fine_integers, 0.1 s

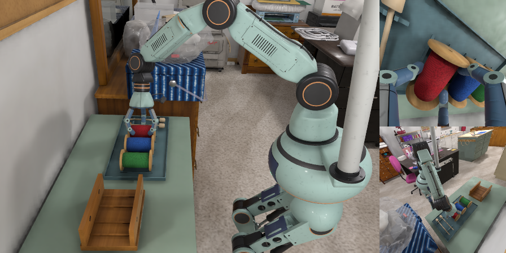R 537 -17 53, -6 34 -94, -15 93 34, 63, tips 0 -44 146, 32 20 145, -31 20 145. Camera 259 894 659, 9 -85 -52, -99 -13 5
53717,-1748,5328,2508,-30516,-5367,6274,0,-4435,14627,3152,1991,14520,-3076,1962,14519

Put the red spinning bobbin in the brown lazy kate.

53711,-1734,5333,2510,-30515,-5379,4552,0,-3235,14527,2352,1391,14420,-2376,1362,14419
